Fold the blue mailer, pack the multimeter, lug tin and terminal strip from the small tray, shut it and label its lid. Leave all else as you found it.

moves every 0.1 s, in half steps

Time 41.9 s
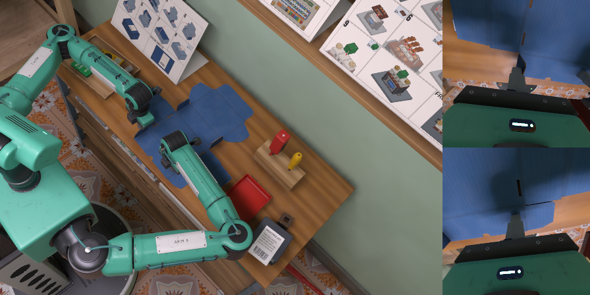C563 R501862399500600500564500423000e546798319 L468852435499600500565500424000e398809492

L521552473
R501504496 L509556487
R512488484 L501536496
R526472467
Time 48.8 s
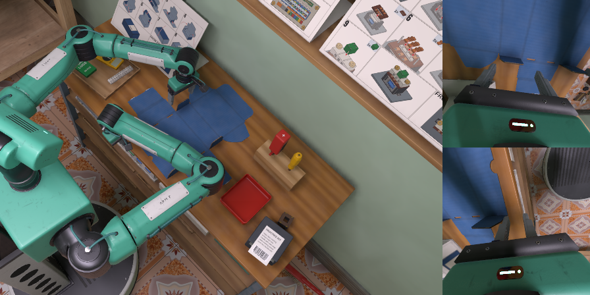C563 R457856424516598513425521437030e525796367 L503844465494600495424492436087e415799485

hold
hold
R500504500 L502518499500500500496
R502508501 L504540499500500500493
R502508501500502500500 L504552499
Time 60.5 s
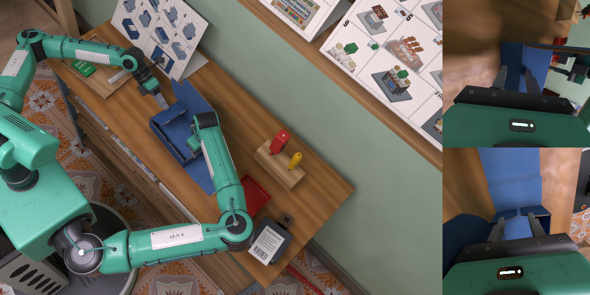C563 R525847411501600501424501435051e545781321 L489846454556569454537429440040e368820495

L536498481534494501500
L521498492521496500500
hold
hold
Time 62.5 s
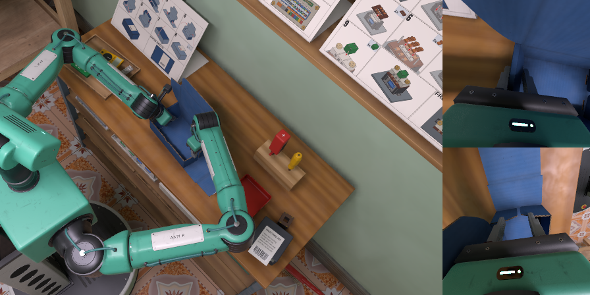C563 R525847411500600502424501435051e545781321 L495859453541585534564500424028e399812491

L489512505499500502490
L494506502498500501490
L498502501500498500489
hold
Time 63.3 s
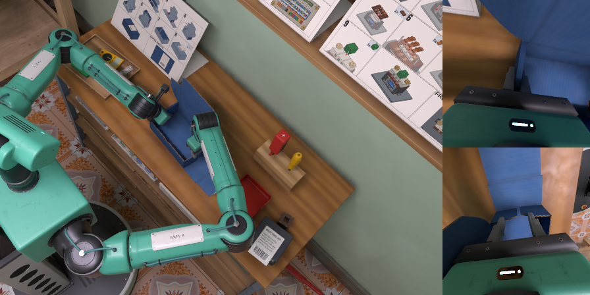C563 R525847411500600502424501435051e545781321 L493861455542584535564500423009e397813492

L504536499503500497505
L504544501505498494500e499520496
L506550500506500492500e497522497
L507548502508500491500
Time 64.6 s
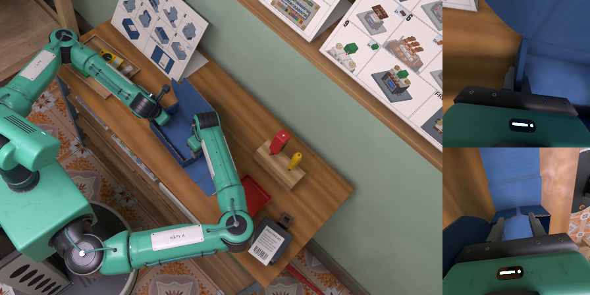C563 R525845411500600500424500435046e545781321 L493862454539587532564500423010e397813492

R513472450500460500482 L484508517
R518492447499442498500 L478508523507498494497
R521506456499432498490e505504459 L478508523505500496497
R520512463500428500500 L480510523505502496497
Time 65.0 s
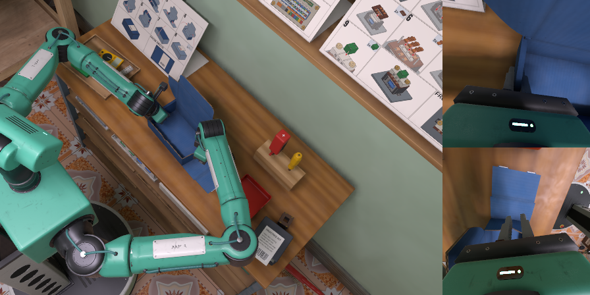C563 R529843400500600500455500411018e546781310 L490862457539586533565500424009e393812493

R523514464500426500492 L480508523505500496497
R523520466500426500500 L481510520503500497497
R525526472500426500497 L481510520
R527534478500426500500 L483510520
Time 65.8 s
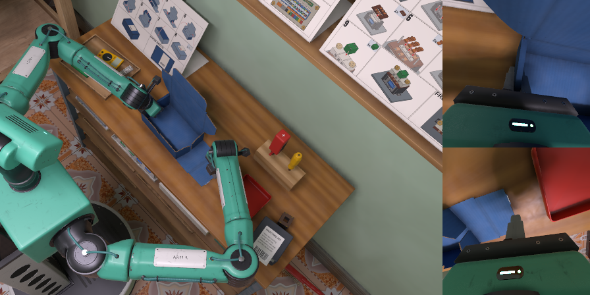C563 R541855390499600500555500417000e547788299 L483862463539586533565500424009e384812495

R508516498500476500500 Le492498502
R502506499
hold
R498500501499500498500
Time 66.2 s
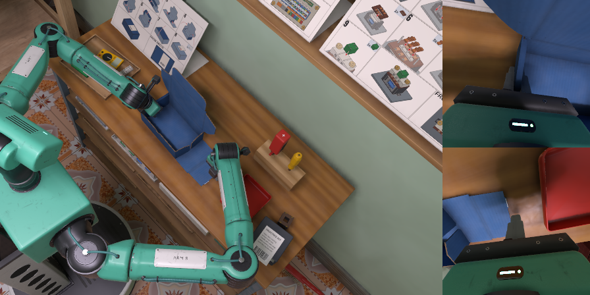C563 R542857390499600500564500423000e547789299 L483862463539586533565499424009e384811496

hold
hold
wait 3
R497498503
hold
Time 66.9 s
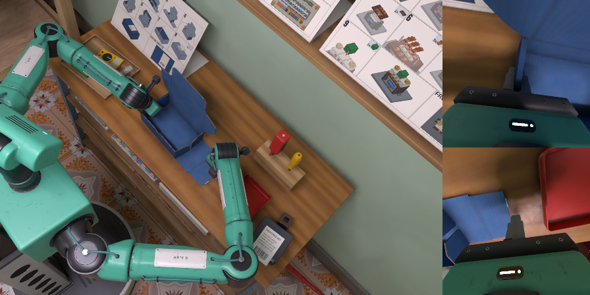C563 R542857390500600500564500423000e547789299 L483862463539586533565499424009e384811496

hold
hold
R496522501500498500500
R496542501
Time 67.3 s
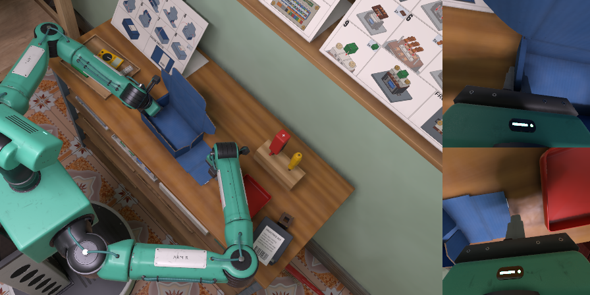C563 R542858390500600500564500423000e547790299 L483862463539586533565499424009e384811496

R493534504500498500500
R492510507
R490502509
R489500512
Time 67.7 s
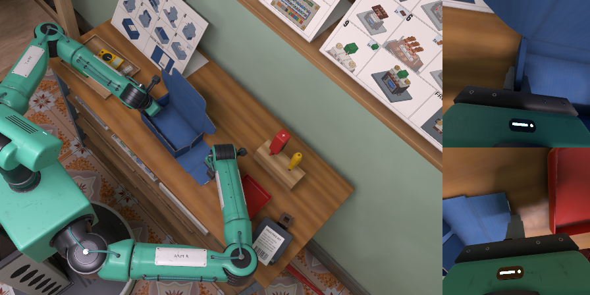C563 R541863391500600499565499424000e547792301 L483862463539586533565500424009e384811496

R491490511502500501500
R490478509506500507500 L497510505
R489466512520500517500
R486464515533500526500
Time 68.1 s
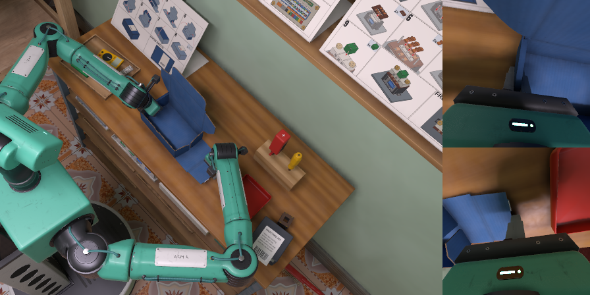C563 R540859393495600505564507424000e547792298 L483862464538586533565500424009e383811496

R482464518539500532500e495518441
R479468521542500536500e493524442
R476472526542504538500e492532450
R473476529541506540500
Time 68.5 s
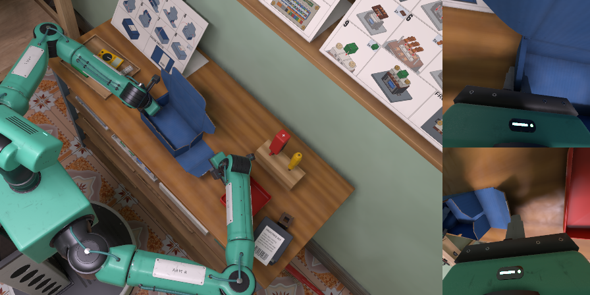C563 R537853396471590533557544431000e546797286 L483862464538587533565500424009e383811496

R474476531539510541500
R475484528534510538500
R481506522519508524500
R487530514
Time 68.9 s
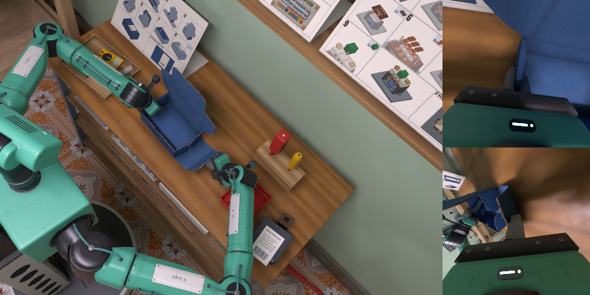C563 R532851402454571553539570440000e544805281 L483862464538586533565500424009e383811496

R488542510499500498500
R490540509499498496500
R490516507
R492488507499500498514
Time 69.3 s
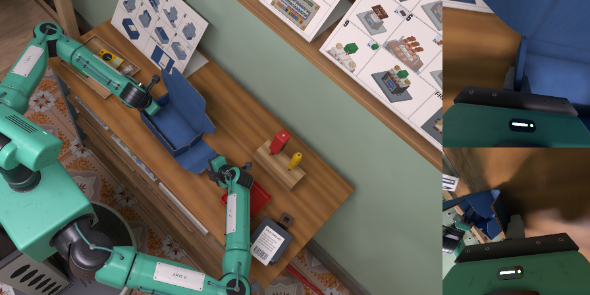C563 R530858403454572553540570440000e544808283 L483862464538586532565500424009e383811496

R492470507502502501500e503484503
R490468509504502507530e501494504
R487470512507502510500e500502500
R480472518510504514517
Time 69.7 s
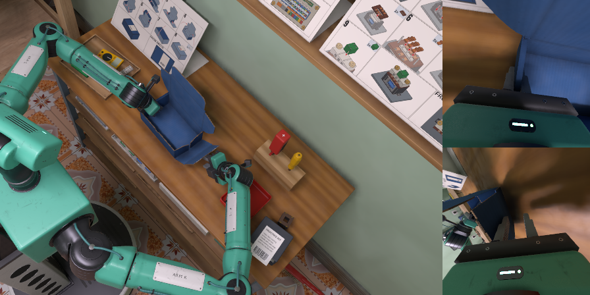C563 R528852405452568556537573442032e544806283 L483862464539586532565499424009e383810496

R469476530511504516500
R460480541511504516496 L500508500505500496500
R459486545508502506500
R464490548505500494500
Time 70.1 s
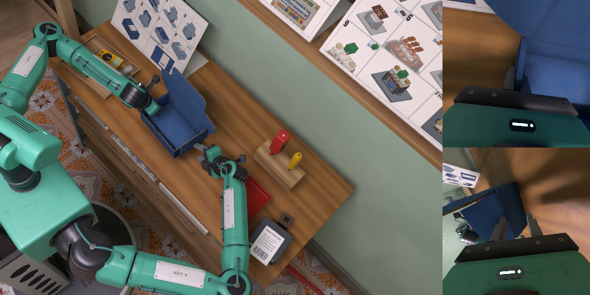C563 R521848413448559561528580447045e545809287 L483862464539586533565500424009e383811496

R473490550503498476500
R480488547503498460500
R490488543501498452500e510440555
R488492539499498452500e507442554
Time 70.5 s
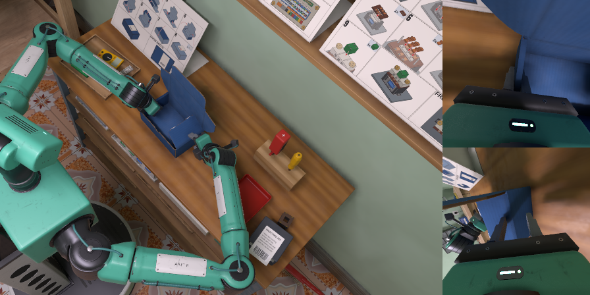C563 R518846422463570562548571449044e547801297 L483862464538586533565500424009e383811496

R492496529498498463500e504462543
R496498516498500480500e502480527
R501500504499500490500
R500502500499500496497
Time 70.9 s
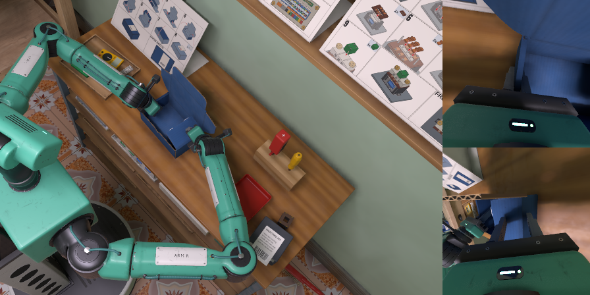C563 R517845427476576561561561449045e547795303 L483862464538587533565500424009e383810496

hold
L500508500
hold
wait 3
R501506502496502487500
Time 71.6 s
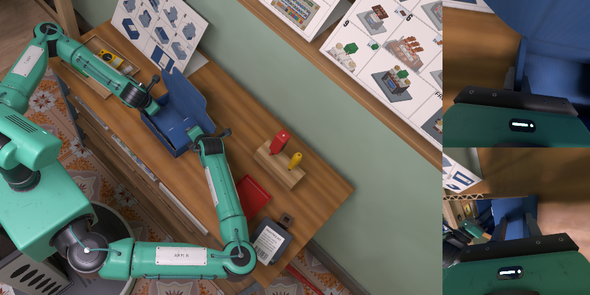C563 R517845427476576561561560448043e547795303 L483862464538587533565500424009e383810496

R502512506492504473497
R502514506490504467500
R502514508490506467500
R502518508490508467500
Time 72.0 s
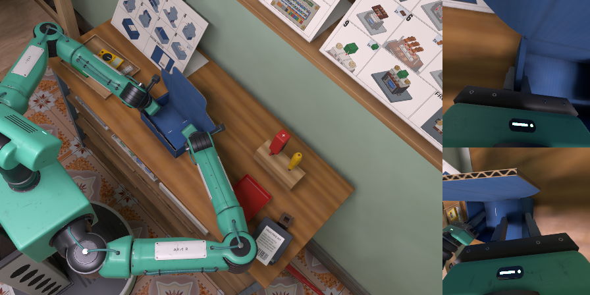C563 R517847428495582556570543443040e547789310 L483862464538586533565500424009e383811496

R502522506489510470500
R501524504487512470500
R500524500487514470496
R502524499486516473500
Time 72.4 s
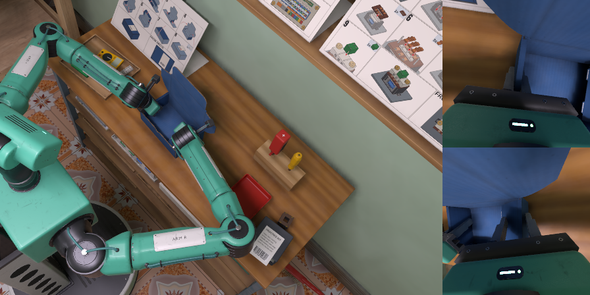C563 R518851429519585548572521434038e546786320 L483862464538586533565500424009e383811496

R500526500484516475500e486486565
R499528498485514477500
R498526494488512481496
R499524488490510488500
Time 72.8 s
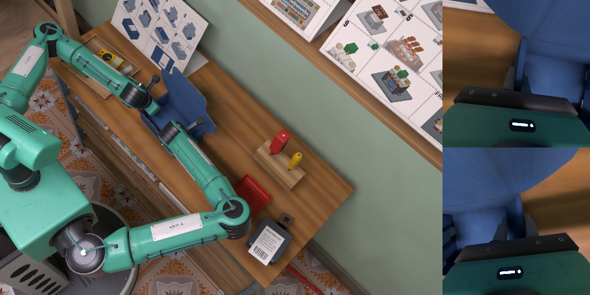C563 R518855428538585537566503425034e543783332 L483862464538586533565500424009e383811496

R497522484495504497490
R503512480498500501484
R505510482498500501490
R504510486498500501490
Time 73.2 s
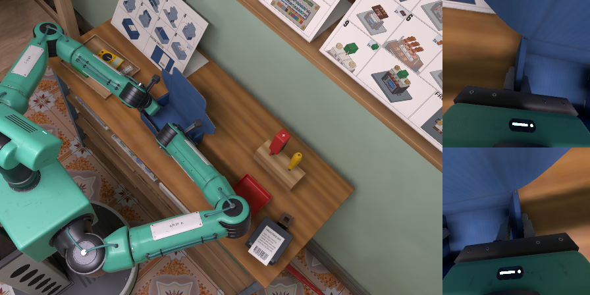C563 R518857426540584536565501424025e543784332 L483862464539586532564500423009e383811496

R505512488496500499490
R505522490496500499490
R505532490497500497500
R507542490496500495500
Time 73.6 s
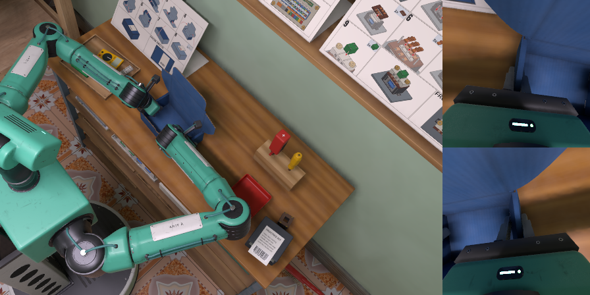C563 R518857426540584537565503424024e543785331 L483862464539586532564500423009e383811496

R510550491496500495500
R512556490495500497490
R514556490495500497490
R514554490493500498490
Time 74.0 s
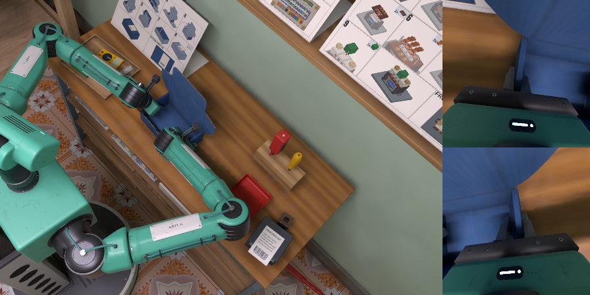C563 R518859427543580541565503424026e543787331 L483862464539586532564499423009e384811496

R513554488493502498490
hold
hold
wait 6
R511538488490502501500
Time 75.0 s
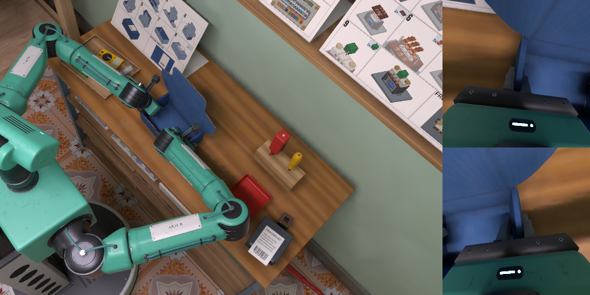C563 R518859427543580541565503424025e543787331 L483862464539586532564499423009e384811496

R509524487488502503500
R507508488487500506500
R505494488487500506509
R502494491
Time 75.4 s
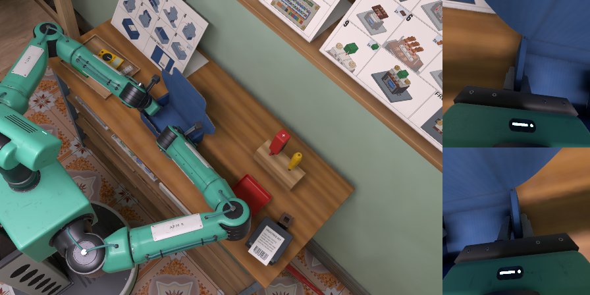C563 R519859426540584537565503424022e543786331 L483862464539586532564500423009e383811496

R497494497
hold
hold
R499498498500500500500 L499498498500500500500
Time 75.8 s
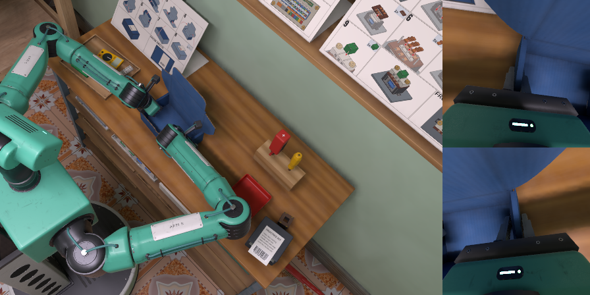C563 R518858425540585535565500424024e543785331 L483862464539586532564500423009e383811496

hold
hold
hold
hold
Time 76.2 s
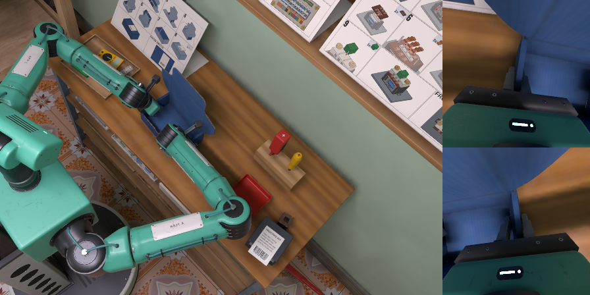C563 R519858426540585535565501424024e543785331 L483862464539586532564499423009e383811496

R501500496500500500488
R502498493499500498476
hold
hold
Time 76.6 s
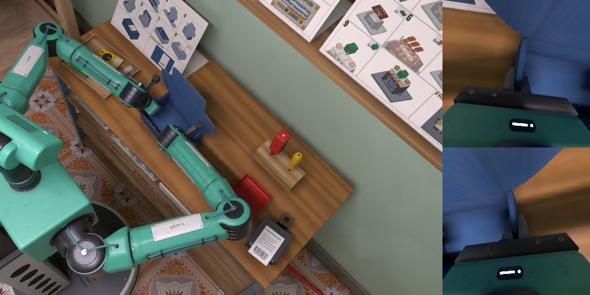C563 R519858425541585535565500424009e543784331 L483862464539586532564499423009e383811496

hold
hold
R498512499502498499497
R498524499
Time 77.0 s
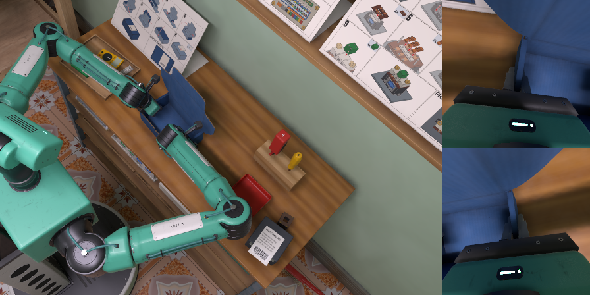C563 R519858425541584534564500423009e543784331 L483862464539586532564500423009e383810496

R499534498503498497500
R501540498505498496505
R502542499505498496500
R504546499506496492500
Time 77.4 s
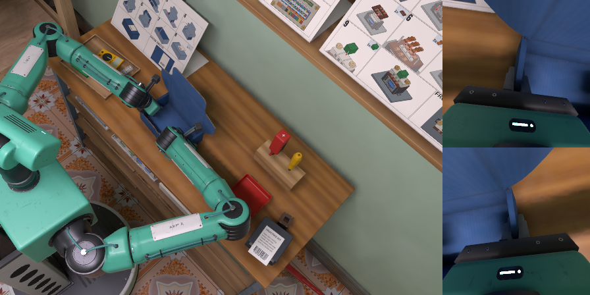C563 R519860425542584535564501423010e543786331 L482862464538587532564500424009e384810496

hold
R504544499506498492510
R504544501508498491503
hold
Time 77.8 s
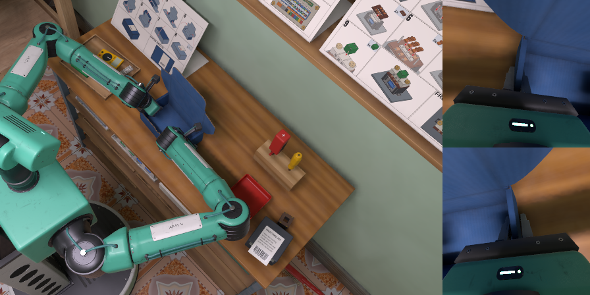C563 R519861425541584536564501424020e543787331 L482862464538587532564500424009e384811496

hold
R508540498
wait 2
R503522497502500493513 L502500501505498494517
R500502494498500499516 L503496503507496494519
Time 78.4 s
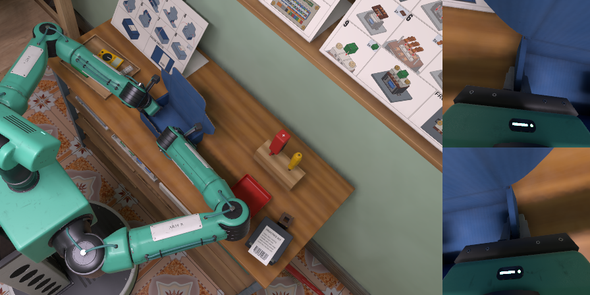C563 R519861425539585534565501424013e543786331 L482862464539586533565500424009e383811496

R496470493499500498500 L496468499
R490436486503500497500 L485438490500500500504
R478416473501502502500 L469418480495502506500
R472420460496510509505 L456420477493504510513e482454509
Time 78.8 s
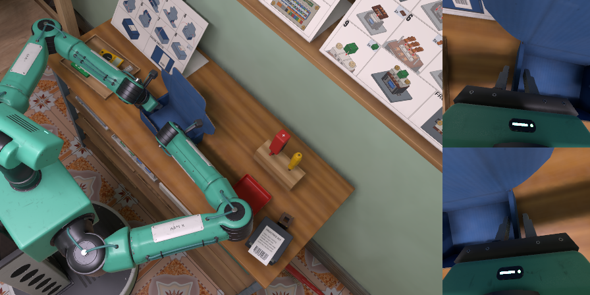C563 R517852423538587532564500423029e543780328 L481853463539586533565500424032e382806497

R485440454498526521500 L448438499490512515500
R502462449501542531504 L442458523487522520514
R513478446500556537500e509500445 L437474541486530525500
R519484444501562539504 L434480553486536525508
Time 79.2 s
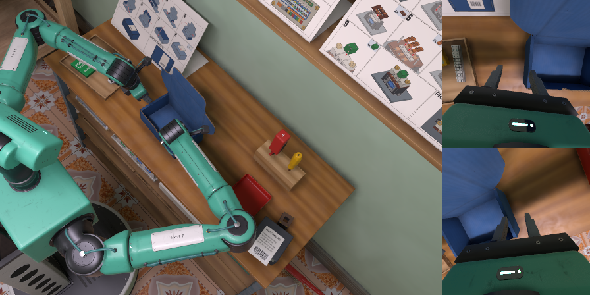C563 R515841411526594523539511408038e545777318 L468841466529594520553502415059e370799499

R520486446503562539500 L431490562487540520500
R518488449502560537504 L431496570492542515500
R518490453502558537500 L430506581497546511500e410498491
R516488456502554535503 L430512587500550506500e411498486
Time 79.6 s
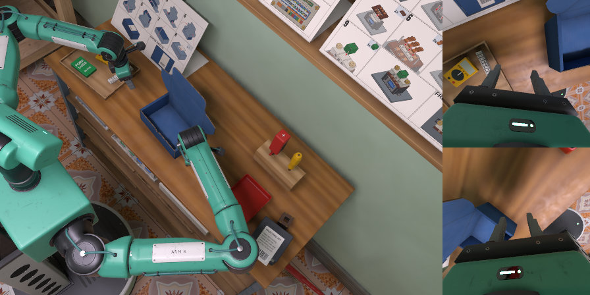C563 R520838400508598517490518402046e546780304 L453840481522597505523500403068e351797498

R515488458501552533500 L428518590501552504500e420500484
R515490458501552533504 L427518592501554502500e428506481
R517486460501550533500 L427516592501554502500e439500482
R515486460503550532500 L428518590502554501500
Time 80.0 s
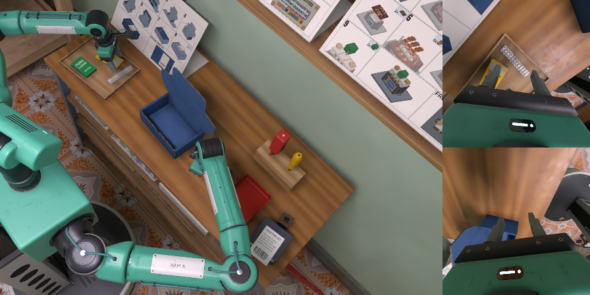C563 R523835392490598519450512414053e546783290 L438844501521598496484500401068e334797494

R514488463502548529500 L433516584502550499500
R513488467501540525503e490504453 L442512573500544500500
R510494478501528518500 L459510552501530502500
R505496488501516510500 L478506525502516501500
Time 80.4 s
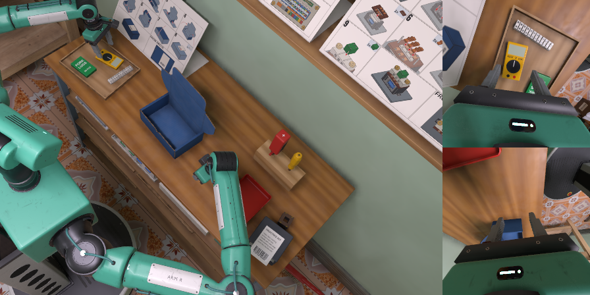C563 R526833386480595525427502432056e544785279 L426847516519598490456500410067e327798491

R502500493 L490502509502508501500
hold
R499498498500500500500
hold
hold
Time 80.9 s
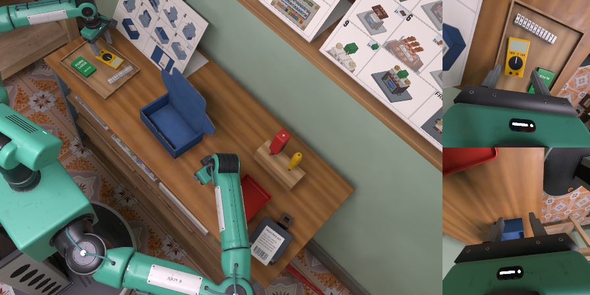C563 R526833385478594526424500435056e543785278 L424847518518598490451500413067e327798491

hold
hold
R499500496
L498498499
R501500496
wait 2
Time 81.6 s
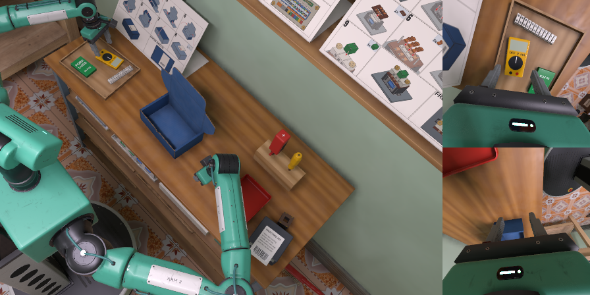C563 R526833384478594526424500435056e543786278 L424847518518598490451500413067e327798491

hold
L499526496500498500503
L499552496
L497554497
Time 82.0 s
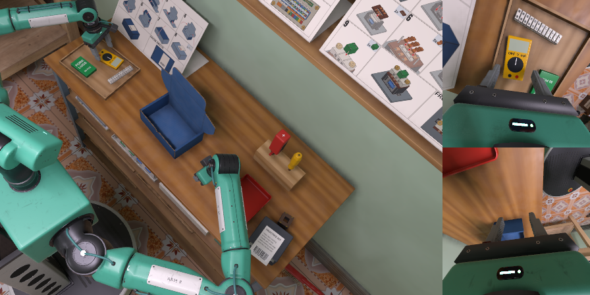C563 R526833384478594526424500435056e543786278 L424855518518598490452500412070e327799491

L499538498
L499530498
L499526498
L499516498
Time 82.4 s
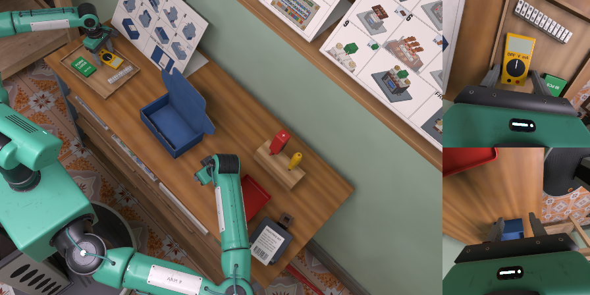C563 R526833384478594526424500435056e543786278 L424861518518598490452500412070e327801491

hold
hold
L499498498500500500473
L499498498
hold
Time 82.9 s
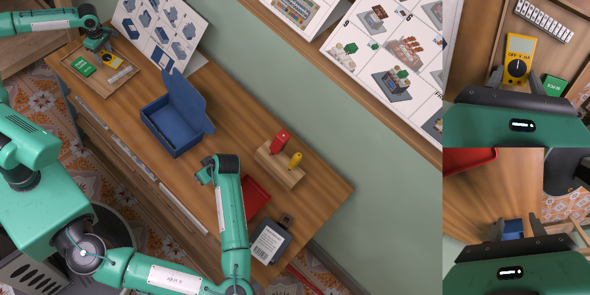C563 R526833384478594526424500435056e543786278 L424862518518598490452500412055e327801491

hold
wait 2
L502462493
L507430488500496500500
L516428470501484498500
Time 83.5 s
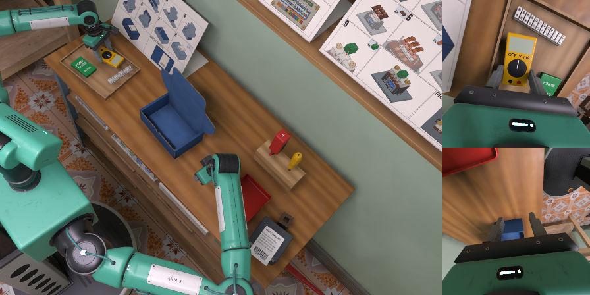C563 R526833385478594526424500435056e543786278 L425854517518598490453500412055e327800491

L525446451499470498500
L533462436500454500500
L541474428500440500500e519490509
L544478431499434498500
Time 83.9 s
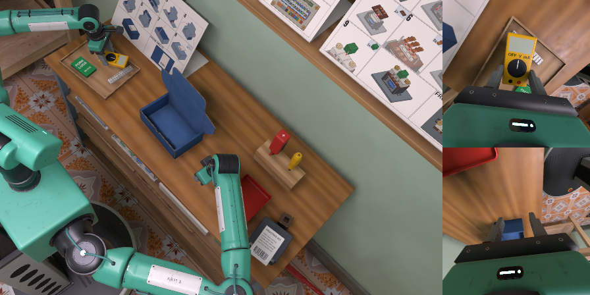C563 R526833384478594526424500435056e543786278 L432846505521598498484501401055e329798492

L543476440499434498500
L542476444498436499500
L544476445498440499500
L552476441499448498500
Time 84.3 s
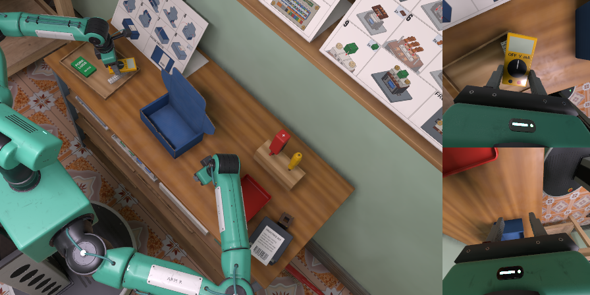C563 R526833384478594526424500435056e543786278 L441841493520598507531500405055e338797495

L560480433499458498500
L570484419499466498500e605494517
L578488409500474500500e617490516
Re501504504 L580492404500482500500
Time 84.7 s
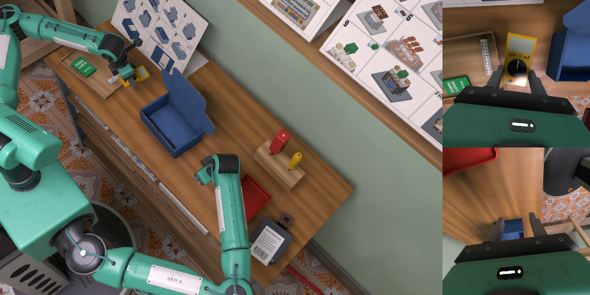C563 R526833384478594526424500435056e543786278 L454838479518598512553500415055e359796499

L582494401499486498500e627500498
L580494402499488498500
L580500402498490499500
L583500405499492498500
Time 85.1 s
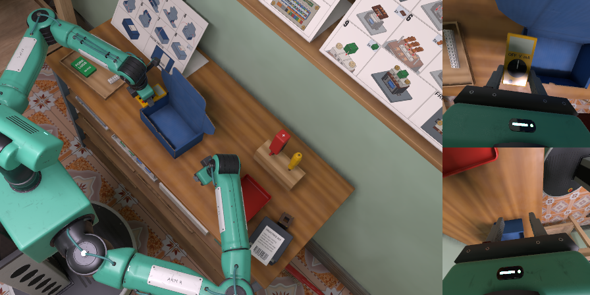C563 R527833384478594526424500435056e543786278 L474838455516598513563500422055e387796497

L582504409500494500500
L580510418500496500500e611500459
L572514431499498498500e594500458
L549512454
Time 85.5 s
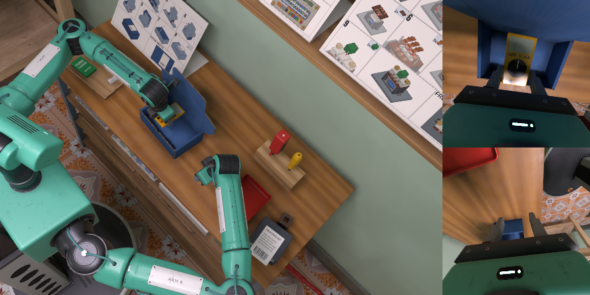C563 R527833384478594526424500435056e543786278 L491840438515598514565501424055e411796488

L524506476
L508500491
hold
hold
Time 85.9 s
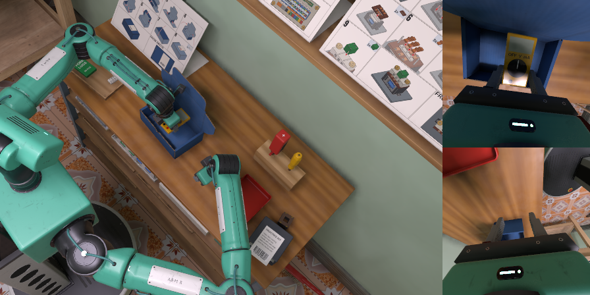C563 R527833384478594526424500435056e543786278 L495841434516598514565500424055e415796486

hold
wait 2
L495496504
hold
L496498501
